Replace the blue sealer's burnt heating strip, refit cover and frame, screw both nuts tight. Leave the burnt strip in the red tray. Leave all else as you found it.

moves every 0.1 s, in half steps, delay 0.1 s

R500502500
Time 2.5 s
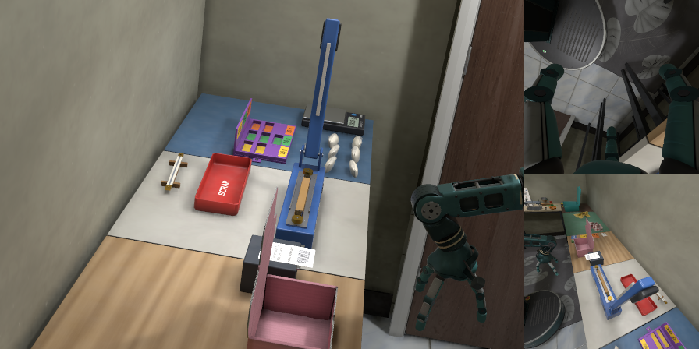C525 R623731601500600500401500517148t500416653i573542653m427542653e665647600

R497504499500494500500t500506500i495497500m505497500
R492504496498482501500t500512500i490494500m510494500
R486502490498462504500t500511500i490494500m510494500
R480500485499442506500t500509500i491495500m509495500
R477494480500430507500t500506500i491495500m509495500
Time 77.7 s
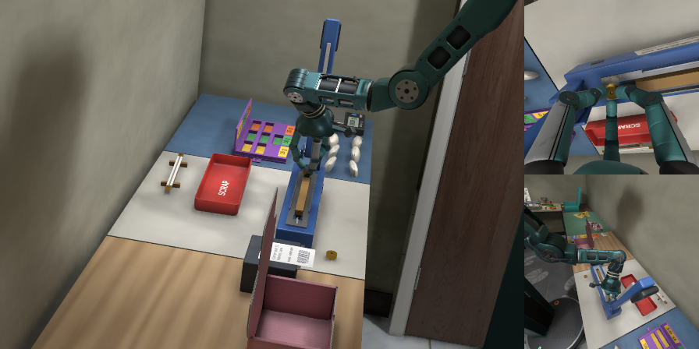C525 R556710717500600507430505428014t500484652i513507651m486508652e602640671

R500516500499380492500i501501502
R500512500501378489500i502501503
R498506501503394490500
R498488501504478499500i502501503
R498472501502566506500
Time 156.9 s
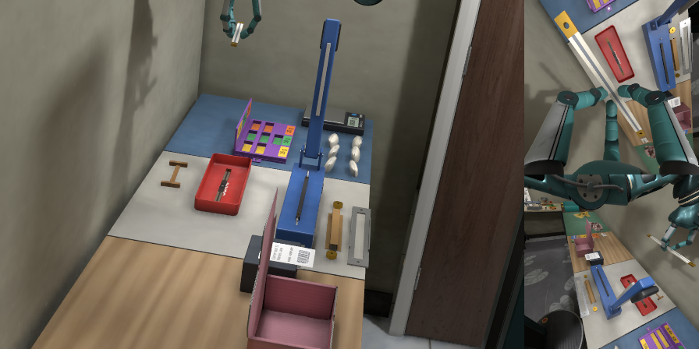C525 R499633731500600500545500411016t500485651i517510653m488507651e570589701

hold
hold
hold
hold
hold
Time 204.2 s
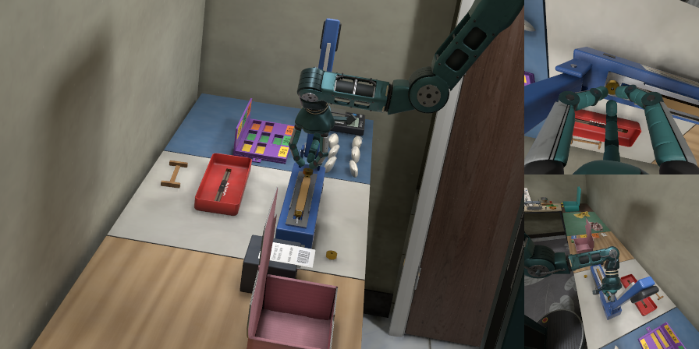C525 R556707717501600506484506402015t500485652i513508653m485509654e620644688

R500518502500400494500
R498526502502482500500
R498530500500568506500
R502522500500610506500
R502516500500620506500m498501502
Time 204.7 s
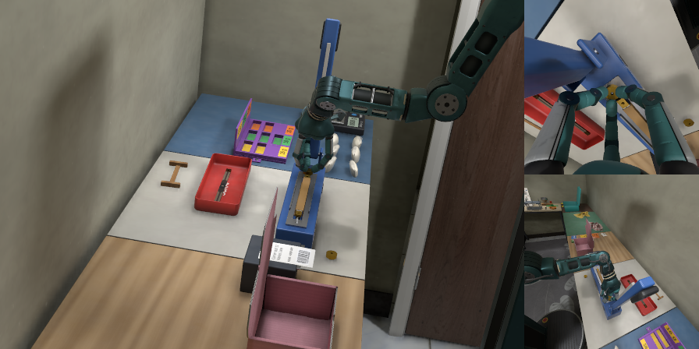C525 R556710717500600506501506400013t500485652i514508652m488507651e618644688

R500512500500620504500
R500506500500602504500m498501503
R500488500502522500500
R500472500500434494500m497502503
R502480498500394492500m499500500
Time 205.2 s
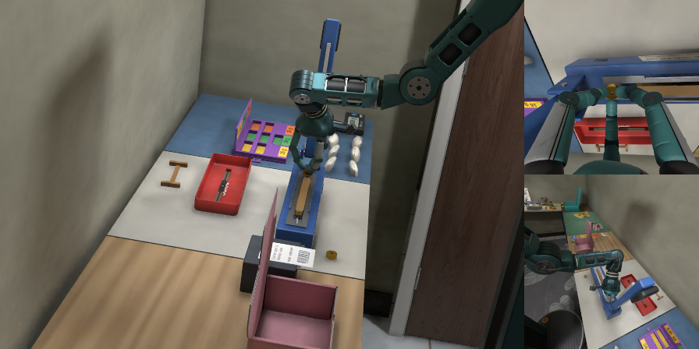C525 R556708718500600506444505417015t500485652i514508653m486508653e612641689

R506500498500386492500m501500499
R506514500500384492500
R500516502500392492500
R498510502502432496500
R498504500500476500500
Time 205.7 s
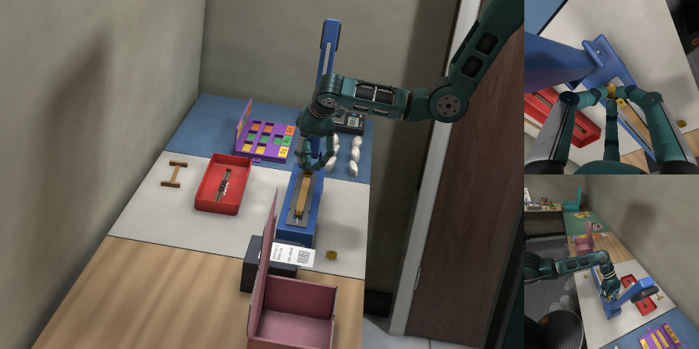C525 R557709718502600507541506409014t500485652i513508653m486508653e628647687

hold
hold
hold
hold
R502516500500550504500
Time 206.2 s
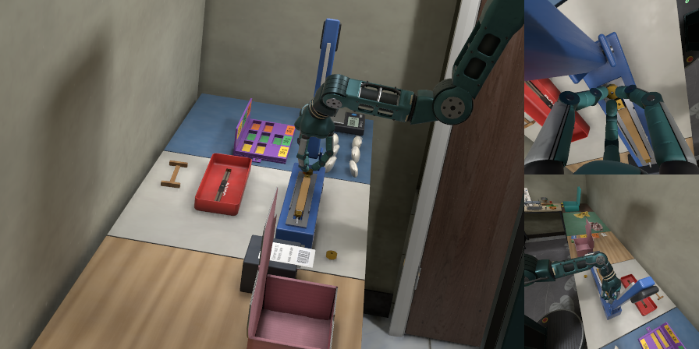C525 R556709717501600507545506411014t500485652i513508653m486508653e629647687

R502528498500598506500
R500520500502616506500
R500514500500618506500
R500510502500618504500
R500504502500602504500
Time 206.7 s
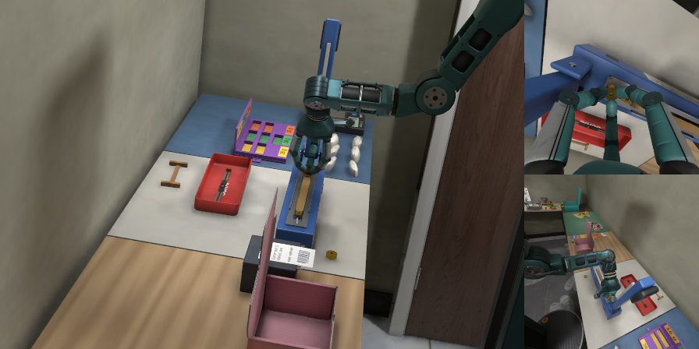C525 R556710717499600507457506410014t500485652i513508652m487507652e611640689

R500486502500520498500
R500470500500432494500m499501501
R502480498500392492500
R506500498500384492500
R504514500498382492500
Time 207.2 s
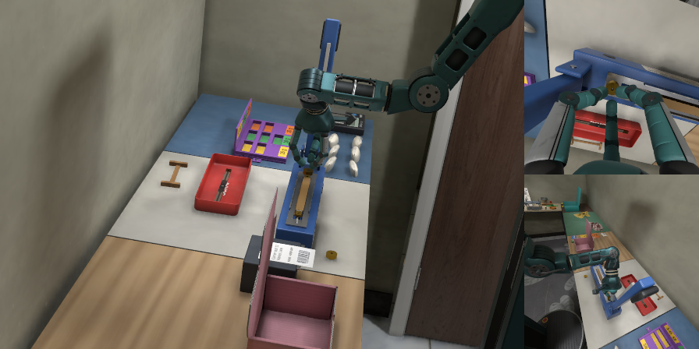C525 R556707717501600507483507402014t500485652i513508653m486508653e620644687

R500518502500400494500
R498526502500482500500
R498530500500568506500
R500520500502610508500
R502514500500620506500
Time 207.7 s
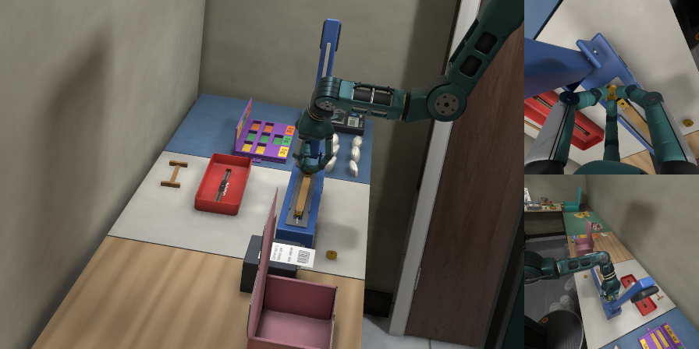C525 R556710717500600507501507400014t500485652i514508652m488507651e618644688

R500510500500620506500
R500504500500604504500
R500486500500522498500
R500470500500434494500
R502480500500392492500
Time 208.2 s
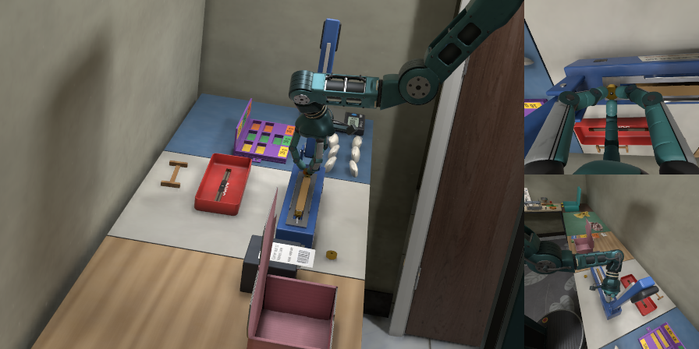C525 R556708717501600506444506417014t500485652i514508653m486508653e612641689

R506500498500384492500
R504514500500384492500
R500518502500400494500
R498526502500482500500
R500530500500570506500
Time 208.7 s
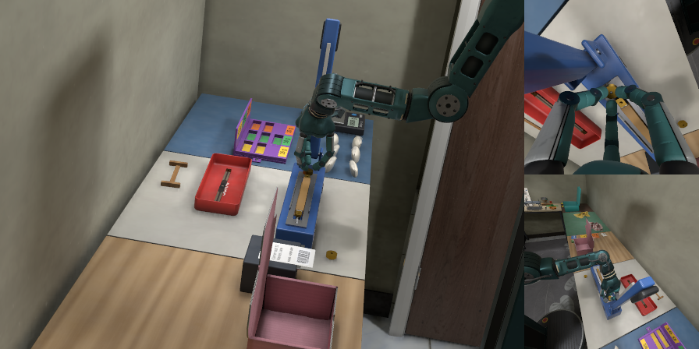C525 R557709718502600507535506406014t500485652i513508653m486508653e626646687

R500520500500610508500
R502514500500618506500
R500510500500620506500
R500504500500604504500
R500486500500522498500
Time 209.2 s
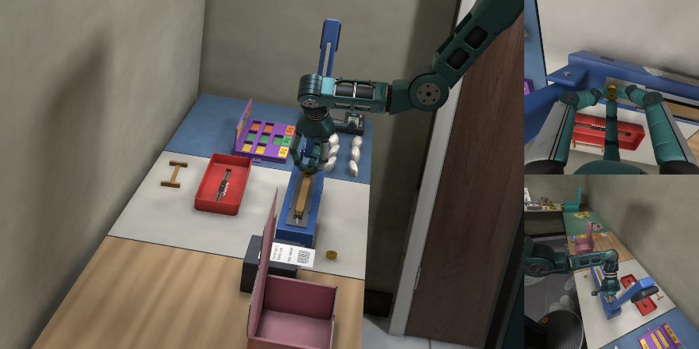C525 R557710717500600506440505420014t500485652i513508652m487508652e608639690

R500470500500434494500
R502480500500394492500
R504500498500384492500
R504514498500384492500
R502518500500400494500
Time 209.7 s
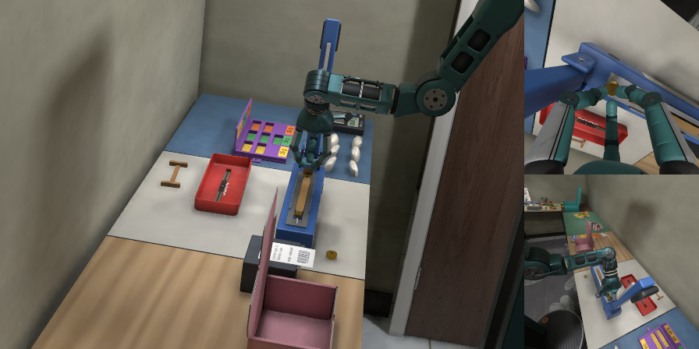C525 R556707717501600506506506400014t500485652i513508653m486508653e624646687

R500526502500482500500
R498530500500570506500
R500520500502610506500
R502514502500618506500
R500510502500620506500
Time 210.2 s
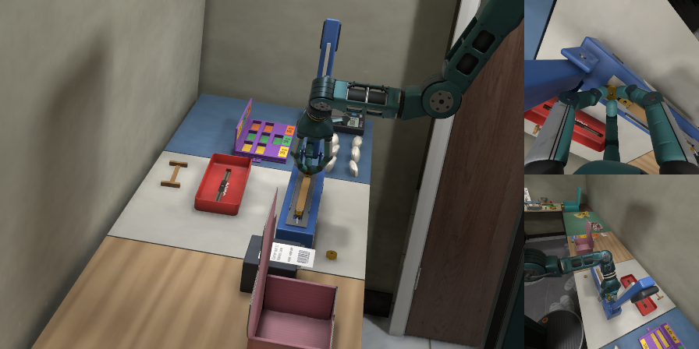C525 R556710717500600507479507402014t500485652i514508652m487507651e615642688

R502504502500604504500
R502486502500522498500
R502470500500434494500
R502480498500394492500
R504500498500384492500
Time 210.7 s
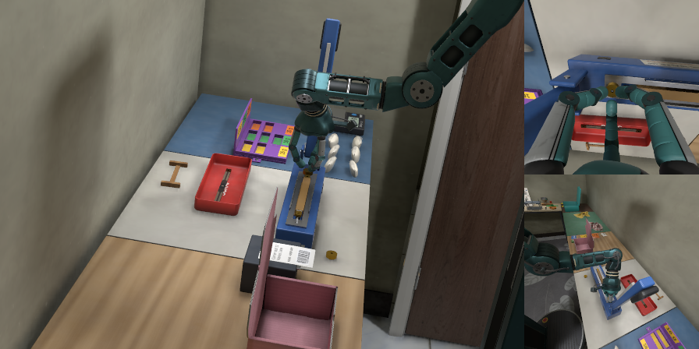C525 R556707717500600506462506407014t500485652i513508653m486508653e616643688

R504514500500384492500
R502516502500392494500
R498510502500432496500
hold
hold
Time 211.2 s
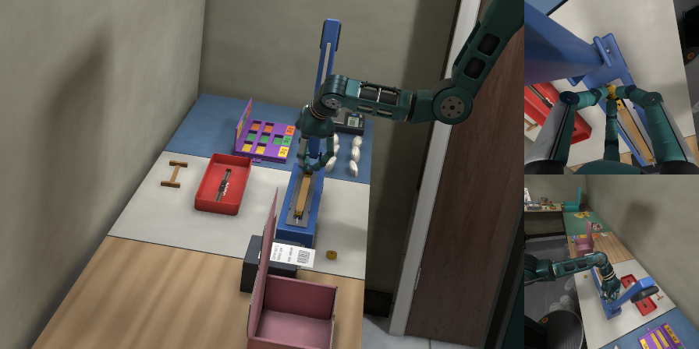C525 R556709718501600507545505411014t500485652i513508653m486508653e628647687

hold
hold
hold
R502516500500548504500
R502528498500598506500
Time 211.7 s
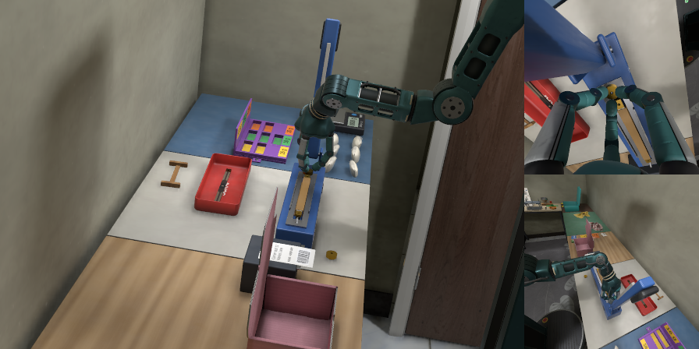C525 R557709717501600506541505409014t500485652i513508653m486508653e626646687

R500520500502616506500
R500514502500618506500
R500510502500618506500
R500504502500602504500
R502486502500520498500
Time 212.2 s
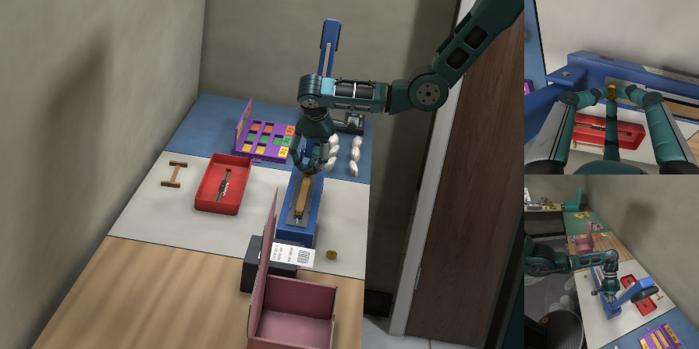C525 R556710717500600507440505420014t500485652i513508652m487507652e608639690

R502470502500432494500
R502480498500392492500
R504500498500384492500
R502514498500382492500
R500518500500400494500
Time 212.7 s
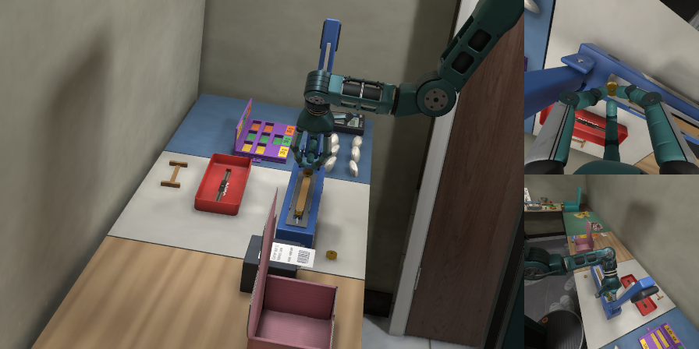C525 R557707717501600507505507400014t500485652i513508653m486508653e624646687

R498526502500482500500
R498530500500568506500
R500520500500610506500
R502514500500620506500
R500510500500620506500
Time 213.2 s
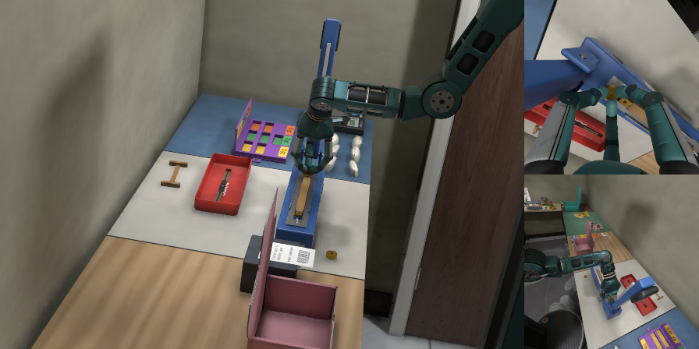C525 R556710717500600506479506402014t500485652i514508652m487507652e614642688

R500504502500602504500
R500486502500522498500
R500470500500434494500
R504480498500394492500
R506502498500384492500
